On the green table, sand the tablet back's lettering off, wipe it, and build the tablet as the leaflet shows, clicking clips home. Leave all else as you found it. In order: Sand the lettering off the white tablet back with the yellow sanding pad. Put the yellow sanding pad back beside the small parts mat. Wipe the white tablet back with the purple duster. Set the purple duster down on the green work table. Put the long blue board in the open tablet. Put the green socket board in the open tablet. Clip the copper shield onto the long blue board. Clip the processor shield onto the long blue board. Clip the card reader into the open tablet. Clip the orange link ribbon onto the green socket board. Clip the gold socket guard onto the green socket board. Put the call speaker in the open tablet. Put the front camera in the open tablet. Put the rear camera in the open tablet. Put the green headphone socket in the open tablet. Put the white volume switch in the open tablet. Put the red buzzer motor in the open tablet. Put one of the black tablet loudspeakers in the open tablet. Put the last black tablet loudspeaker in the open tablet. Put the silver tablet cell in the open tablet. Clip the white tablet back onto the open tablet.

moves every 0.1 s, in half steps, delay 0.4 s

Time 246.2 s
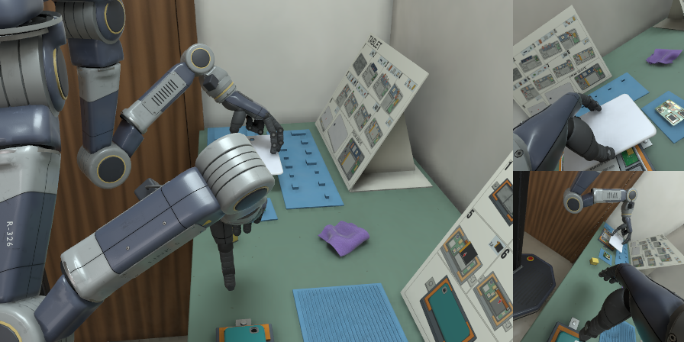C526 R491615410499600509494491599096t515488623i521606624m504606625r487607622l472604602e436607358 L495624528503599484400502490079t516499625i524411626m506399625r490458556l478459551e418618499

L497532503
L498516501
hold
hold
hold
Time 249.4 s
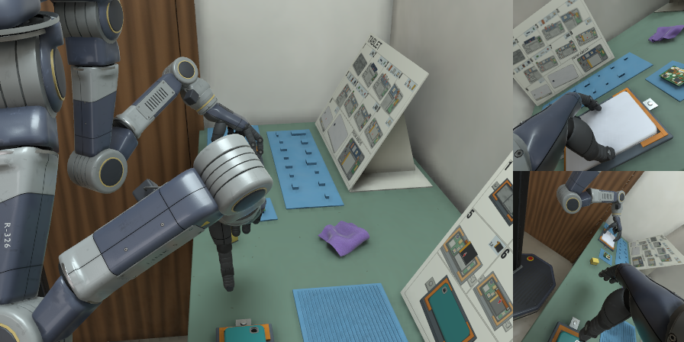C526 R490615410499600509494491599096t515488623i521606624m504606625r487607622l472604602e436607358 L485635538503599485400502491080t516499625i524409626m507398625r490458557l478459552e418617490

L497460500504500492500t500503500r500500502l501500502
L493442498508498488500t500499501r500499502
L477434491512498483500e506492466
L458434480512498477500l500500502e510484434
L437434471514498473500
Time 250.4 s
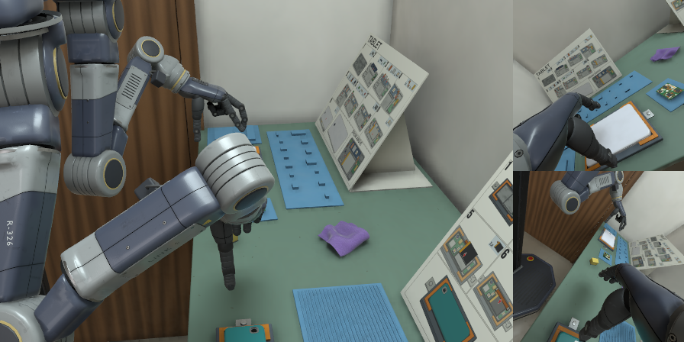C526 R491615410499600509494491599096t515488623i521606624m504606625r487607622l472604602e436607358 L475614533525597497403524490094t515509624i524402627m506398625r490460566l478461559e420614478

hold
hold
hold
hold
hold
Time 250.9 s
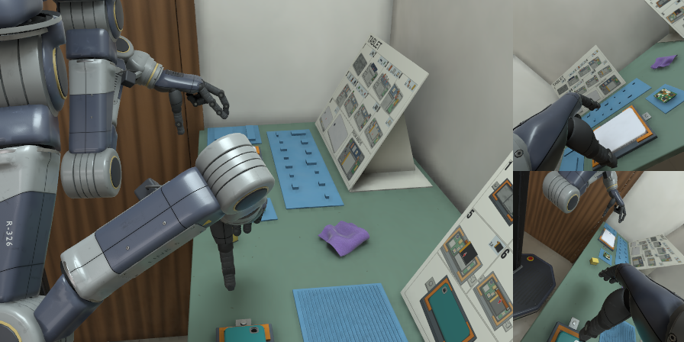C526 R491615410499600509494491599096t515488623i521606624m504606625r487607622l472604602e436606358 L468607530534594503407534491094t515509624i524402627m506398625r490460566l478461560e424608465

hold
hold
hold
hold
hold
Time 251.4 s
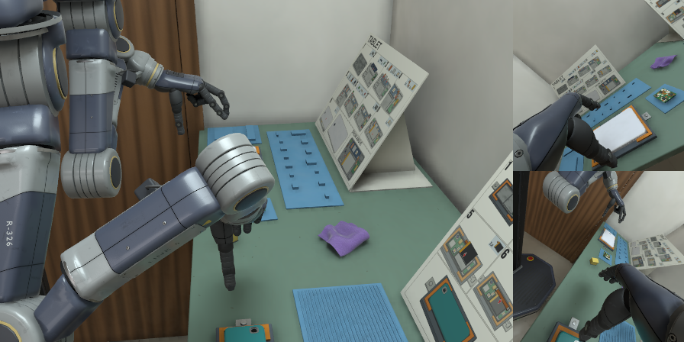C526 R491615410499600509494491599096t515488623i521606624m504606625r487607622l472604602e436606358 L468608530534594503406534491094t515509624i524402627m506398625r490460566l478461560e424608465

hold
hold
hold
hold
hold
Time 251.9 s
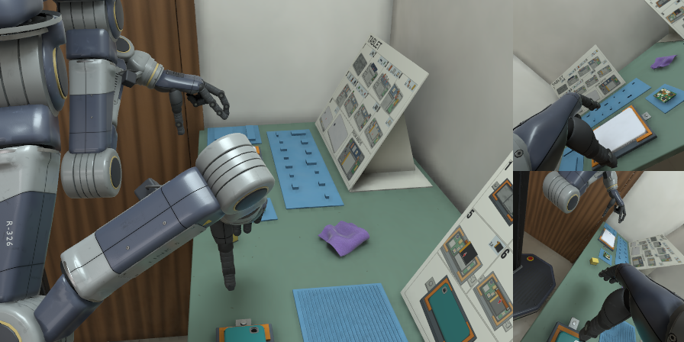C526 R491615410499600509494491599096t515488623i521606624m504606625r487607622l472604602e436606358 L468608530534594503406534491094t515509624i524402627m506398625r490460566l478461560e424608465

done
